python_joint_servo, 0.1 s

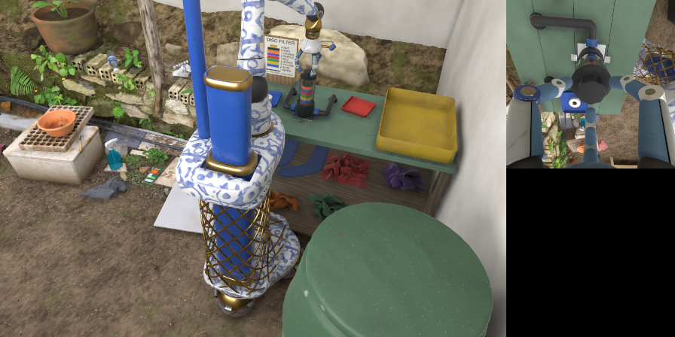R joints -29 24 -58 111 24 58 168, 446 -125 234, 0 0 -100, -89 45 0, 61, tips 0 -39 146, 34 19 146, -33 19 146. Torso joints 569. Base. Camera -1115 -417 1041, 70 25 -66, 33 -94 0
arm.servo_j([-0.510, 0.426, -1.010, 1.930, 0.417, 1.019, 2.928])
arm.gripper.move(0.061)
arm.move_thumb(0.000, -0.039, 0.146)
arm.move_index(0.034, 0.019, 0.146)
arm.move_middle(-0.033, 0.019, 0.146)
torso.move(0.569)
base.move(0.000, 0.000, 0.000)

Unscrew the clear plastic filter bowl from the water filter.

arm.servo_j([-0.519, 0.453, -1.026, 1.947, 0.455, 0.998, 2.895])
arm.move_thumb(0.000, -0.038, 0.146)
arm.move_middle(-0.034, 0.020, 0.146)
